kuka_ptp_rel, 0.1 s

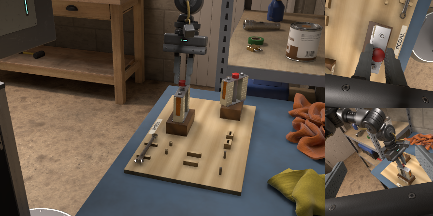R joints 102 44 -53 142 -51 -8 -36, 399 -36 497, 36 90 -23, 91 -40 -15, 110. L joints 112 36 -119 104 -55 15 -93, 545 213 161, 7 -25 -97, -96 -28 0, 20. Torso joints 762. Base. Camera 964 -623 558, -44 77 -46, 86 50 1

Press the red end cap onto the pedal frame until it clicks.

R: PTP_REL {A1 -0.06, A2 0.02, A3 0.00, A4 -0.06, A5 0.03, A6 0.03, A7 -0.09}
L: PTP_REL {A1 -0.02, A2 -0.04, A3 -0.01, A4 -0.08, A5 0.00, A6 0.03, A7 -0.03}
L: GRIP(9.8)
